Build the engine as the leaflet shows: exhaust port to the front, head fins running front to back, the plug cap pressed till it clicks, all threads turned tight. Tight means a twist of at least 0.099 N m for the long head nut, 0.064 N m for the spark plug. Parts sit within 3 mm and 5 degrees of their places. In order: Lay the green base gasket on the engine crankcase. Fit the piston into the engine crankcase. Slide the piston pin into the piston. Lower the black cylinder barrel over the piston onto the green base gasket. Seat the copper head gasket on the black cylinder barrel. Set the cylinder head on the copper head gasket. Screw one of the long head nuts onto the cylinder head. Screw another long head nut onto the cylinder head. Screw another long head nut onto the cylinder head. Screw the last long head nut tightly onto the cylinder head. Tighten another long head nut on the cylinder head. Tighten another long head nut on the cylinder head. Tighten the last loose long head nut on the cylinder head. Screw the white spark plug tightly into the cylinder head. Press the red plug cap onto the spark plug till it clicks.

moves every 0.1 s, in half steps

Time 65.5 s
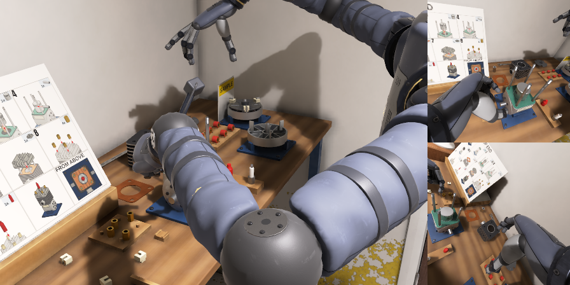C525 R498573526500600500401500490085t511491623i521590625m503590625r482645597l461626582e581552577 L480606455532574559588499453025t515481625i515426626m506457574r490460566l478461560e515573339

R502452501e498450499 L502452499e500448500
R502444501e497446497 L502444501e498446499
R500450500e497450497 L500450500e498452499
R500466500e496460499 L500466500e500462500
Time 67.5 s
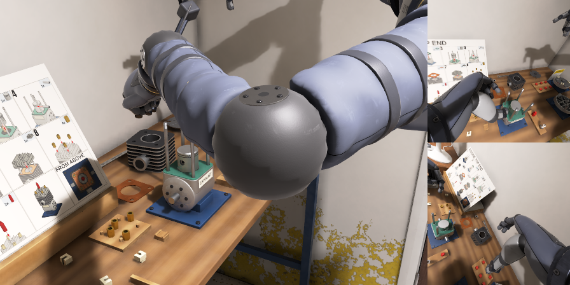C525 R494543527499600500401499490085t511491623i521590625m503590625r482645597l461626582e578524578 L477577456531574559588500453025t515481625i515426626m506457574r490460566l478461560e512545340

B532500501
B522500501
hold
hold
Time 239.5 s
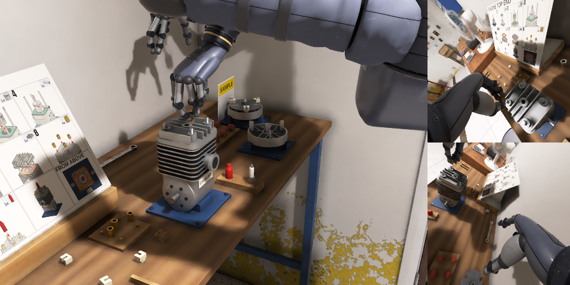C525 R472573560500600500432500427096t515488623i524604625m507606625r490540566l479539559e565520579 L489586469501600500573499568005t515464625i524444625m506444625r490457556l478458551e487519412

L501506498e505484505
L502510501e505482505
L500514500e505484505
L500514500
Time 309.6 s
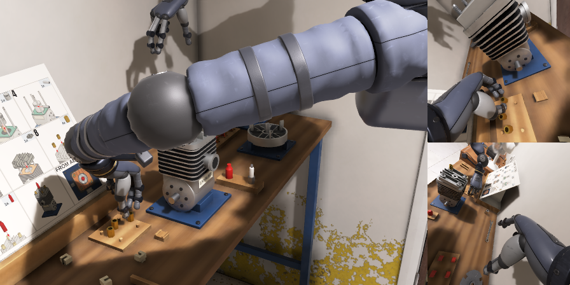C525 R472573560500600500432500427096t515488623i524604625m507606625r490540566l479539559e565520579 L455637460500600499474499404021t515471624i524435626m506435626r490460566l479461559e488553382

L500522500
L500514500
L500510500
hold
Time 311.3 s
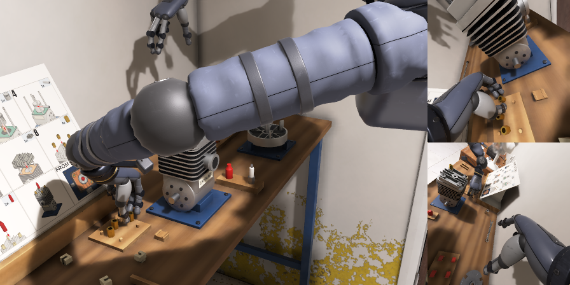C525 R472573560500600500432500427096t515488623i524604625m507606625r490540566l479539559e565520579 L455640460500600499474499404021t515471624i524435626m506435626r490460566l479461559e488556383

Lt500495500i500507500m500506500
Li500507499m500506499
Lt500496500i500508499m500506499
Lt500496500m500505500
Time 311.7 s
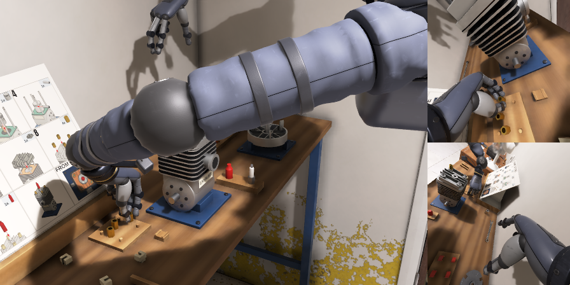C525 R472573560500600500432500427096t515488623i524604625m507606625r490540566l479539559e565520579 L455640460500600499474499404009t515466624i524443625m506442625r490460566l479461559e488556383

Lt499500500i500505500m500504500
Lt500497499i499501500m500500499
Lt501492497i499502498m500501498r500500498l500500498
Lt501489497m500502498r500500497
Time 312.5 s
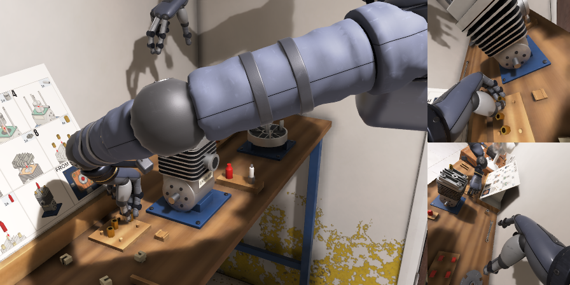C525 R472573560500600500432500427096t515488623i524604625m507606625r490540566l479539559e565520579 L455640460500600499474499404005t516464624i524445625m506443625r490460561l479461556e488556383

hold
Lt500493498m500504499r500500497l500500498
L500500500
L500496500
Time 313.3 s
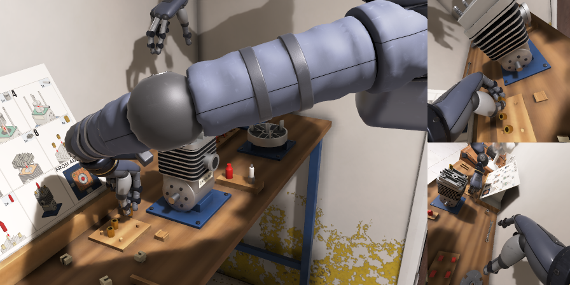C525 R472573560500600500432500427096t515488623i524604625m507606625r490540566l479539559e565520579 L455634460500600499475499403005t515464624i523445626m506444625r490459557l479459552e487552381

L506424508501482498500e493430471
L508412508501474498500e496418468
L511402511500468500500e497404472
L513396514500462500500e503388480
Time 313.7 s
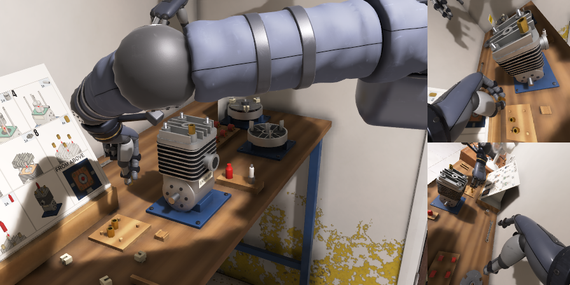C525 R472573560500600500432500427096t515488623i524604625m507606625r490540566l479539559e565520579 L457615462500600500493500400005t515464624i523445626m506444625r490457556l478458551e486536375

L515394514500460500500e509382490
L514394516501458498500e516376502
L518406519501454498500e526360526
L520422520498448499500e539350554
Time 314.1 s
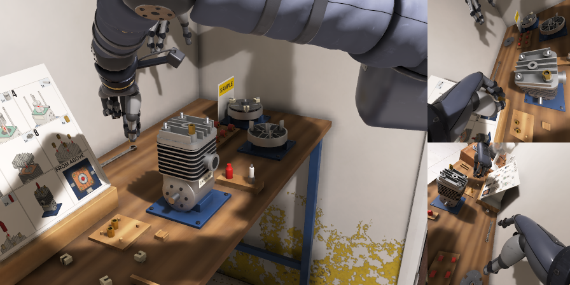C525 R472573560500600500432500427096t515488623i524604625m507606625r490540566l479539559e565520579 L460593466500600500524500403005t515464624i523445626m506444625r490457556l478458551e489509377

L516446519498454499500e548360575
L512470516501462498500e551388582
L510484511501466498500e541426563
L510488509498468499500e531456539
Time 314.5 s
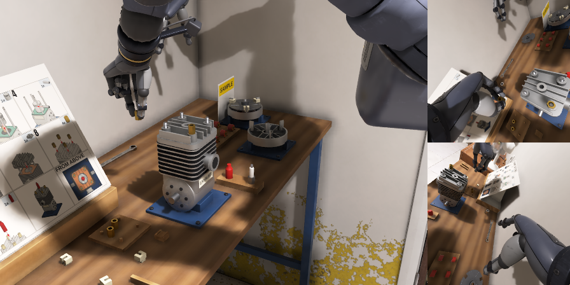C525 R473573560500600500432500427096t515488623i524604625m507606625r490540566l479539559e565520579 L463584469501600500552499414005t515464624i523445626m506444625r490457556l478458551e499485393

L512490509498464499500e520472524
L515492514500456500500e508490510
L516494519502452501500e494508500
L517498521502446501500e485520502
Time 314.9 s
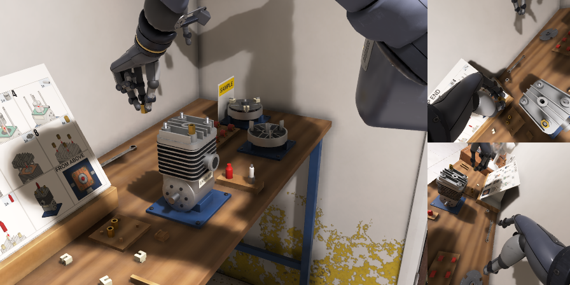C525 R472573560500600500432500427096t515488623i524604625m507606625r490540566l479539559e565520579 L466582472501600499575499434005t515464624i523445626m506444625r490457556l478458551e500484396

L521500522500436500500e481528516
L524502525500430500500e479536532
L524502527500426500500e478544544
L524502527500426500500e478550552
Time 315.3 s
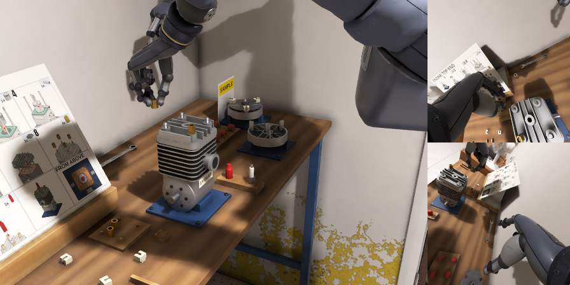C525 R472573560500600500432500427096t515488623i524604625m507606625r490540566l479539559e565520579 L471581477501600501598499478005t515464624i523445626m506444625r490457556l478458551e495492402

L524502525498426499500e482554559
L525504523498426499500e495542571
L524508525500426500500e505538576
L524510527499428502500e500556568
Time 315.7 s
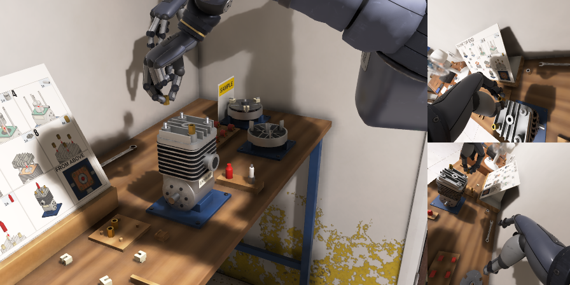C525 R472573560500600500432500427096t515488623i524604625m507606625r490540566l479539559e565520579 L476582483501600501594499533005t515464624i523445626m506444625r490457556l478458551e494503417

L524514525498428499500e496580563
L523516523500430500500e498586555
L520518520500438500500e504578547
L517516515500452500500e507566537
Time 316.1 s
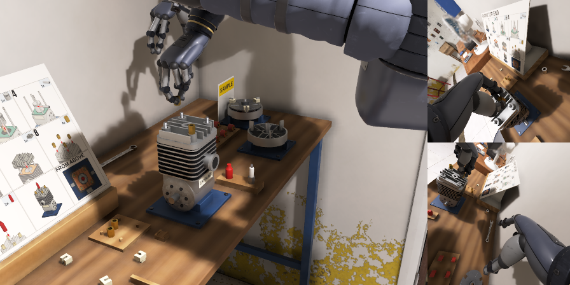C525 R472574560500600500432500427096t515488623i524604625m507606625r490540566l479539559e565520579 L481584489501600501566499575005t515464624i523445626m506444625r490457556l478458551e493520429

L512512509500468500500e506546524
L507506506500482500500
L501504502500492500500
hold
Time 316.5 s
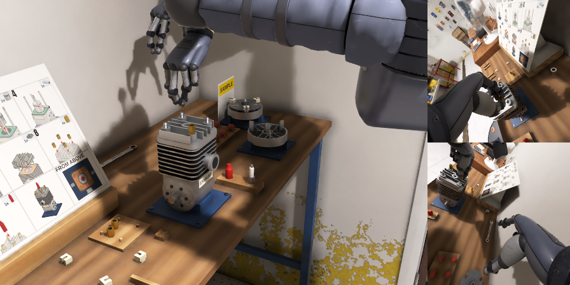C525 R472573560500600500432500427096t515488623i524604625m507606625r490540566l479539559e565520579 L483586490501600501553499585005t515464624i523445626m506444625r490457556l478458551e494527433

hold
hold
Lt501492498m500504498
hold
hold
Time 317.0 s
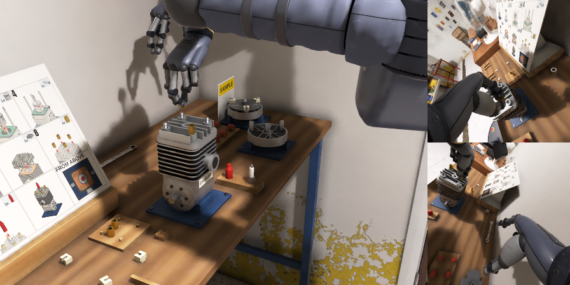C525 R472573560500600500432500427096t515488623i524604625m507606625r490540566l479539559e565520579 L483586490501600501553499585005t515464624i523445626m506444625r490457556l478458551e494527433

hold
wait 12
L501502498499500502500
L501504498499500504500
L500508500497500505500
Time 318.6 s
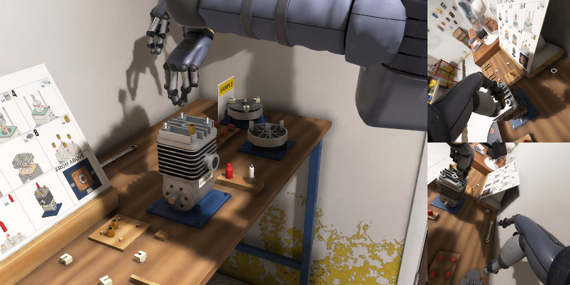C525 R472573560500600500432500427096t515488623i524604625m507606625r490540566l479539559e565520579 L482586490499600501553500585005t515464624i523445626m506444625r490457556l478458551e494527433

L502512501497500505500
L502514501498500506500
L500516500499500504500
L501516498
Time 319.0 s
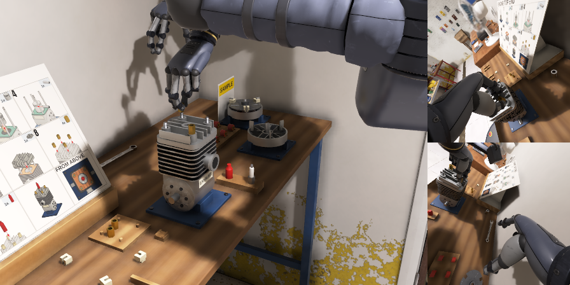C525 R472573560500600500432500427096t515488623i524604625m507606625r490540566l479539559e565520579 L483589490495600499553503585005t515464624i523445626m506444625r490457556l478458551e495528435

L501514498
L500512500
L500510500e499510498
L500508500e499508498
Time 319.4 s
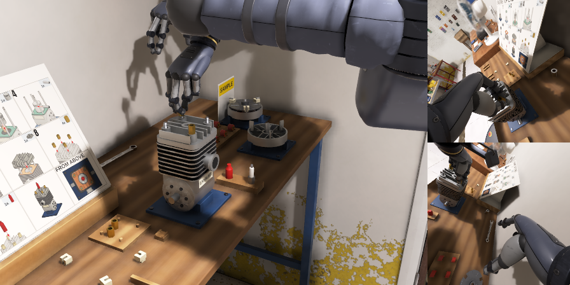C525 R472573560500600500432500427096t515488623i524604625m507606625r490540566l479539559e565520579 L483591490496600499553503585005t515464624i523445626m506444625r490457556l478458551e495530435

Le499506498
hold
hold
hold
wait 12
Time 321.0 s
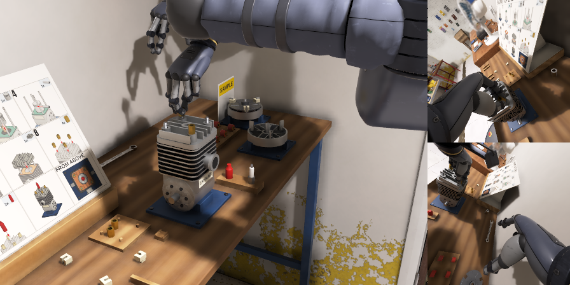C525 R472573560500600500432500427096t515488623i524604625m507606625r490540566l479539559e565520579 L483591490495600499553503585005t515464624i523445626m506444625r490457556l478458551e495532434

L501504498500548500500t501490497i499505498e484494469
L501504498500596500500t501488496i499506497m500505498e468500435
L499504496500614500500
L499504496500616500500t501488496i499507498m500506498
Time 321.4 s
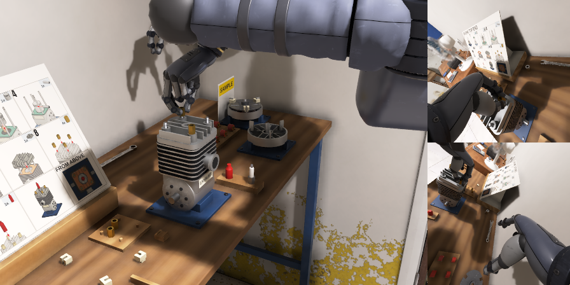C525 R472573560500600500432500427096t515488623i524604625m507606625r490540566l479539559e565520579 L483591490496600502594503534004t516464624i524445625m506444625r490457556l478458551e490531424

L499504498500616500500
L499504498500614500500
L499504498500614500500e484482390
L499504496500614500500
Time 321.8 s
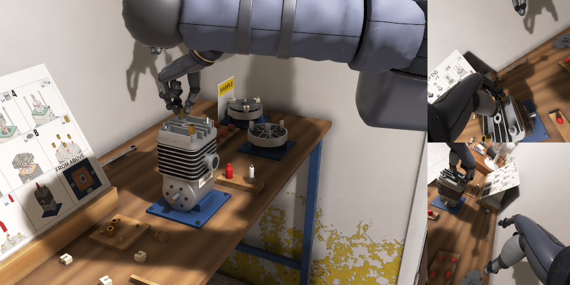C525 R472573560500600500432500427096t515488623i524604625m507606625r490540566l479539559e565520579 L483591490498600504587503452004t516464624i524445626m506444625r490457556l478458551e485527402

L499504496502604499500e498486406
L499504498502592499500
L499504498501582498500
L499504498501572498500
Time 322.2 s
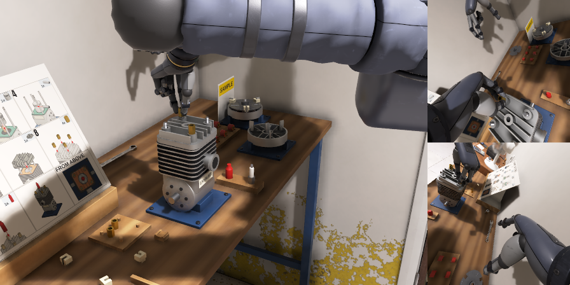C525 R472573560500600500432500427096t515488623i524604625m507606625r490540566l479539559e565520579 L483591489502600504538503408004t516463624i525445626m506444625r490457556l478458551e485525388

L498504499500564500500i497508497m500506497
L498504499500560500500
L498504499501562498500
L498504499501566498500
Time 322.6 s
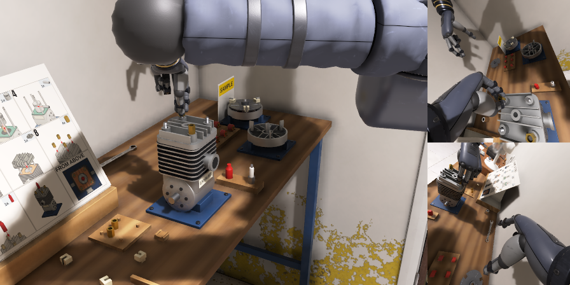C525 R472573560500600500432500427096t515488623i524604625m507606625r490540566l479539559e565520579 L482591490504600503493503400004t516463624i524444626m506444625r490457556l478458551e485528386

L498504499500570500500
L498504499500576500500
L498504499500590500500
L498504499500604500500
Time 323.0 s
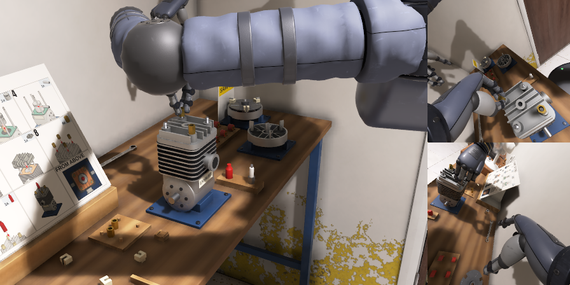C525 R472573560500600500432500427096t515488623i524604625m507606625r490540566l479539559e565520579 L482591490505600500437504423004t516463624i524444626m506444625r490457556l478458551e484540395

L498504499500612500500t499489497e514504618
L498504499499614502500
L498504499499616502500
L500504500499612502500
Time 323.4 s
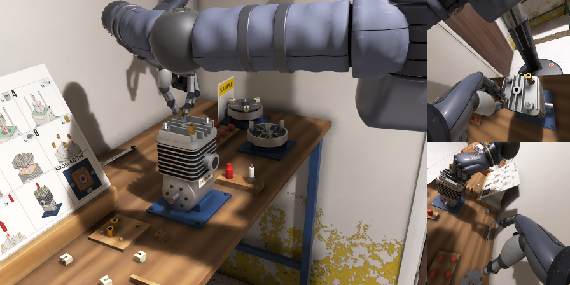C525 R472573560500600500432500427096t515488623i524604625m507606625r490540566l479539559e565520579 L482591490504600497400504496004t516463624i524444626m506444625r490457556l478458551e490541422

L500504500499594502500e548478606
L501504498499576502500e540472581
Re500496500 L501504498499568502500e537460564
Re498502499 L499504498499548502500e529462545
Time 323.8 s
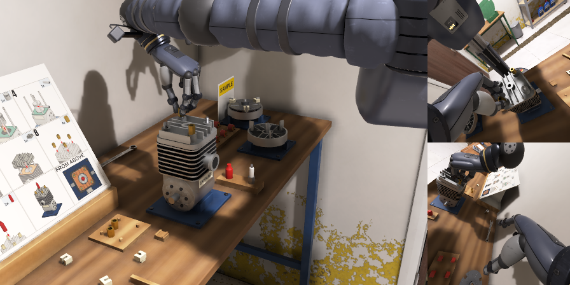C525 R472574560500600500432500427096t515488623i524604625m507606625r490540566l479539559e565519579 L482591490503600496413504550004t516464625i524445626m506445625r490457556l478458551e499536441

L496504499497522503500
hold
L497504497
hold
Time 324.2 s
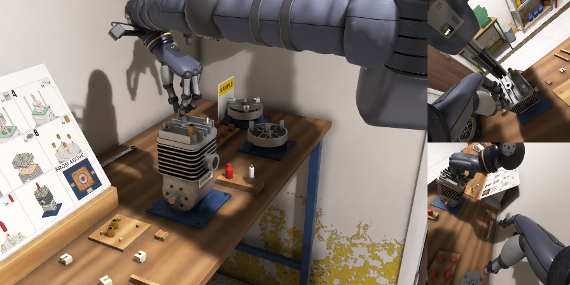C525 R472573560500600500432500427096t515488623i524604625m507606625r490540566l479539559e565520579 L482591490502600495416504554004t515464625i524445626m506444625r490457556l478458551e501534444

Lt501487495
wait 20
Lt501488496
hold
hold
hold
hold
hold
hold
hold
Lt501489496
Lt500495499i499503499m500503499
Lt500501500i500499500m500499500
Lt500501500i500498500m500498500
Lt500503500i500497500m500497500
Lt500504500i500496500m500496500
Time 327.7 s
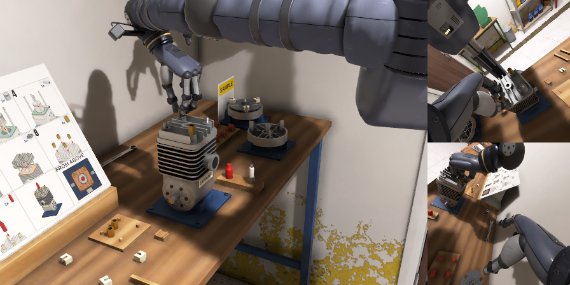C525 R472573560500600500432500427096t515488623i524604625m507606625r490540566l479539559e565520579 L482592490501600495416504554008t515466624i524443626m506442625r490457556l478458551e501534444

Lt500505500i500492500m500494500r500501502l500501502
Lt500503500i500494500m500495500r500501504l501503503
Li500497500r500503505l501502505
Lm500499500r500501506l500501503
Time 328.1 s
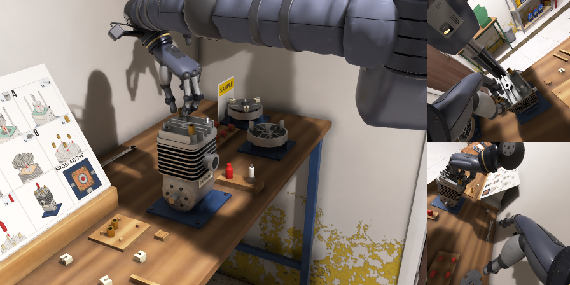C525 R472573560500600500432500427096t515488623i524604625m507606625r490540566l479539559e565520579 L482592490501600495416504554019t515470624i524436626m506436625r490459560l479461554e501534444

Ll500500502
L502502501502470501500m500501500r500499503l500500502e480506474
L501502498502424501500r500500502
L495502495504394501500r500500502l500500502
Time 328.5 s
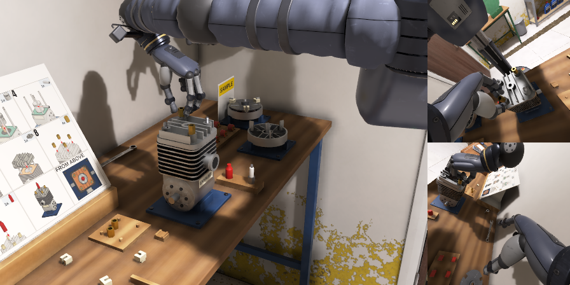C525 R473573560500600500432500427096t515488623i524604625m507606625r490540566l479539559e565520579 L482592490502600496405503531019t515470624i524436626m506436625r490459565l478461557e496535437

L495502495504386501500
L499500496502384501500l501500502
L503498497502384501500e463490360
L504498499501384502500
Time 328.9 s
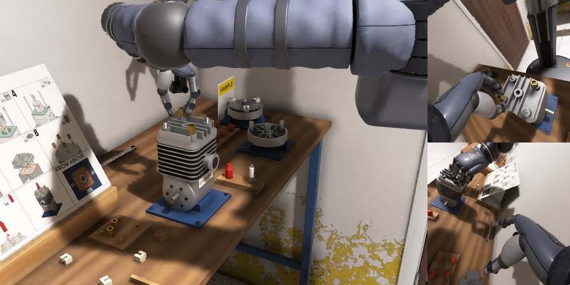C525 R472573560500600500432500427096t515488623i524604625m507606625r490540566l479539559e565520579 L481592490502600498414501449019t515470624i524436626m506437625r490459566l479461559e486536409

Re501496498 L504500499501386502500e489458387
L502500499502398501500
L502500499502416501500e504434447
L502500501502428501500e509418475
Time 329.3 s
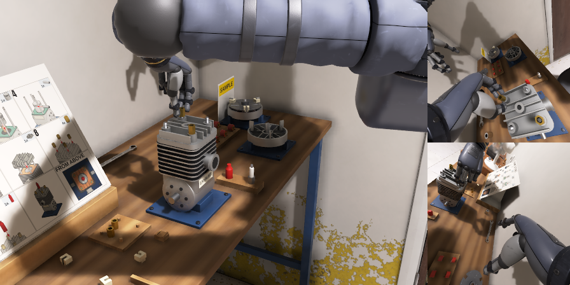C525 R472573560500600500432500427096t515488623i524604625m507606625r490540566l479539559e565520579 L482591489501600500472500404019t515470624i524436626m506437625r490459566l479461560e484526392

L502502501502434501500
L502502501500442500500
L502502499500450500500
L502502499498452499500e519440528
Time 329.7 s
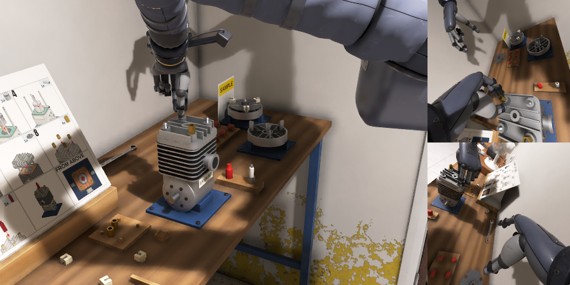C525 R472573560500600500432500427096t515488623i524604625m507606625r490540566l479539559e565519579 L482591489500600501515500401019t515470624i524436626m506437625r490459566l479461560e488507395

L502502499498452499500e505486505
L502504501500446500500e490530491
L500502500500428500500e483556495
L498500499500410500500
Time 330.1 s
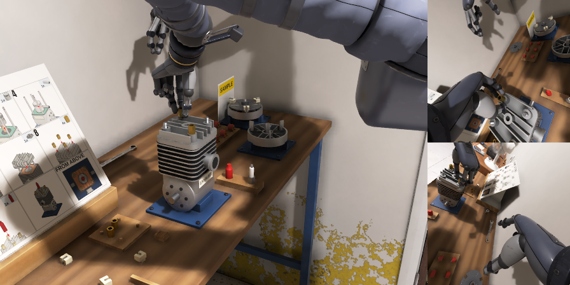C525 R472573560500600500432500427096t515488623i524604625m507606625r490540566l479539559e565519579 L483592489501600499554499416019t515470624i524436626m506437625r490459566l479461560e487512395

L499500502499396502500
L501502504499388502500e510502587
L503502505499386502500
L501502502500384500500
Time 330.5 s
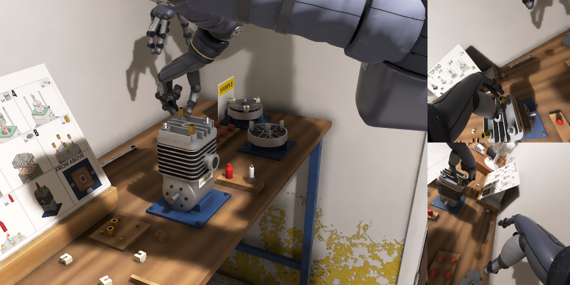C525 R473573560500600500432500427096t515488623i524604625m507606625r490540566l479539559e565520579 L482591490500600501598500480019t515470624i524436626m506437625r490459566l479461560e488515411

L499502502500384500500e516556589
L500502500498384499500e513596574
L502506499499384498500
L502506499499388498500e529546570
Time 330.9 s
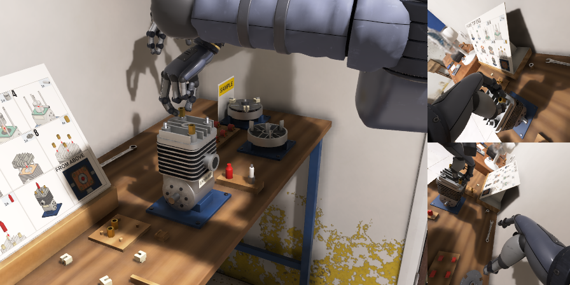C525 R472574560500600500432500427096t515488623i524604625m507606625r490540566l479539559e565520579 L482591490500600501579499562019t515470624i524436626m506437625r490459566l479461560e491531427

L502502501498424499500e522508549
Re502498501 L502502501498468499500
hold
hold
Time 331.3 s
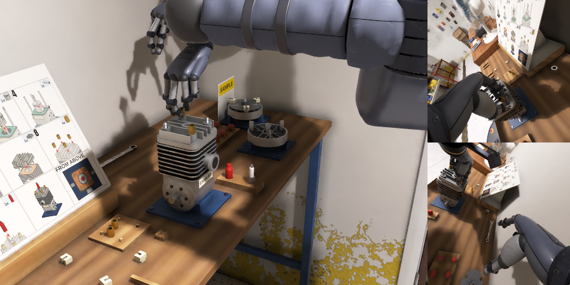C525 R473574560500600500432500427096t515488623i524604625m507606625r490540566l479539559e565520579 L483591490500600500553500585019t515470624i524436626m506437625r490459566l479461560e494533433

hold
hold
hold
Lt500499500i500504499m500501500
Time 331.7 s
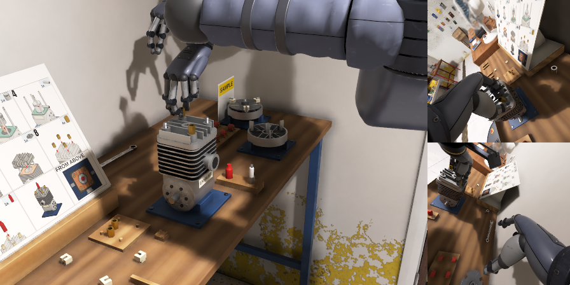C525 R472573560500600500432500427096t515488623i524604625m507606625r490540566l479539559e565520579 L483591490500600500553500585019t515470624i524436626m506437625r490459566l479461560e494533433

Lt500495500i500507499m500505500
Li500506500
Lt500495500i500504500m500505500
Lt500501500i500505500m500505500
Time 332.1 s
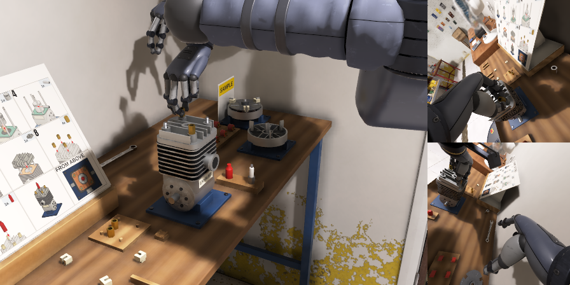C525 R472573560500600500432500427096t515488623i524604625m507606625r490540566l479539559e565520579 L483591490500600500553500585010t515467625i524443626m506441625r490459566l479461560e494533433

Lt500501500i500506500m500505500
Lt500498500i500501500m500501500
Lt500491498i499501499m500501499r500500499l500500499
Lt501486496i498503498m500503498r500500497l500500497
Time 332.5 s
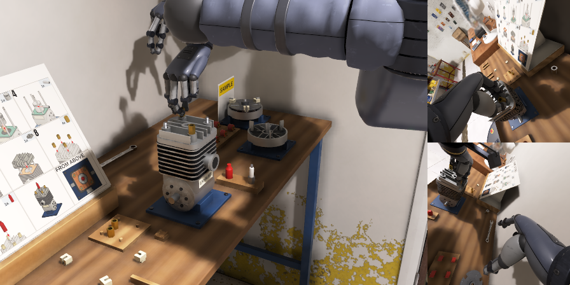C525 R472573560500600500432500427096t515488623i524604625m507606625r490540566l479539559e565520579 L482591490500600500553500585008t515467625i524445626m506444626r490459566l479461559e494533433

Lt501484495i498505497m500505497
L501502498500502500500t501486496i499506498r500500497l501500497
L501502498500534500500i499508498m500507497r500500497l501499498
L499502498500580500500l501499498e477486455
